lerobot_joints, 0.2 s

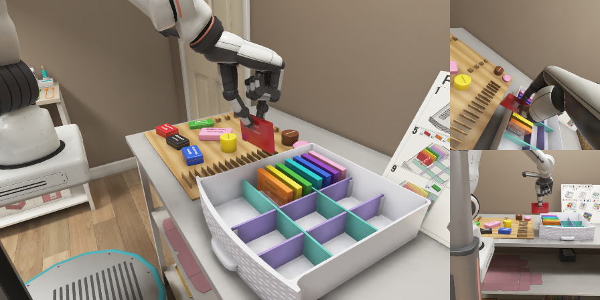R joints 49 10 112 45 45 -102, 535 -343 189, 14 -3 -99, 99 0 14, 0, tips 21 51 176, 23 81 179, 9 63 90, -14 59 80, -31 59 73. Torso joints 482. Base. Camera 214 -832 406, 40 80 -45, 88 -47 -5
{"j1.pos": 49.4, "j2.pos": 10.2, "j3.pos": 111.8, "j4.pos": 44.9, "j5.pos": 45.2, "j6.pos": -101.5, "grip.pos": 0, "thumb_x.pos": 21.3, "thumb_y.pos": 51.1, "thumb_z.pos": 176.4, "index_x.pos": 23.1, "index_y.pos": 80.9, "index_z.pos": 178.5, "middle_x.pos": 9.3, "middle_y.pos": 63.0, "middle_z.pos": 90.1, "ring_x.pos": -14.5, "ring_y.pos": 59.3, "ring_z.pos": 80.3, "little_x.pos": -31.1, "little_y.pos": 59.0, "little_z.pos": 72.7, "t1.pos": 481.8, "forward.pos": 0.0, "left.pos": 0.0, "turn_left.pos": 0.0}

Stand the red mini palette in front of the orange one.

{"j1.pos": 55.6, "j2.pos": 12.5, "j3.pos": 109.5, "j4.pos": 47.5, "j5.pos": 50.0, "j6.pos": -110.6, "grip.pos": 0, "thumb_x.pos": 22.5, "thumb_y.pos": 64.1, "thumb_z.pos": 172.0, "index_x.pos": 24.6, "index_y.pos": 68.6, "index_z.pos": 173.7, "middle_x.pos": 9.3, "middle_y.pos": 64.3, "middle_z.pos": 88.8, "ring_x.pos": -14.8, "ring_y.pos": 59.8, "ring_z.pos": 80.3, "little_x.pos": -30.3, "little_y.pos": 58.6, "little_z.pos": 73.0, "t1.pos": 481.7, "forward.pos": 0.0, "left.pos": 0.1, "turn_left.pos": 0.0}
